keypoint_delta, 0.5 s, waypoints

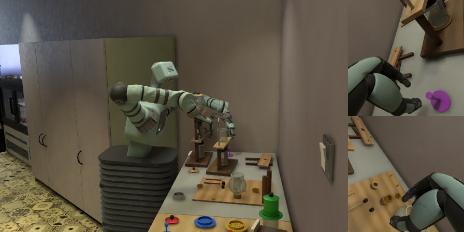R 134 430 1655, 0 100 2, 100 0 5, 19, tips 13 18 104, 13 61 105, 5 37 62. L 329 584 2188, 0 100 0, -46 0 89, 14, tips 13 -20 104, 13 -58 105, 5 -37 62. Base. Camera 697, -1 20 98, 100 3 0

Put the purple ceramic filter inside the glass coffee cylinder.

Rt500500500i500500500m500500500 L498554493499500504501500495t500500500i500500500m500499500
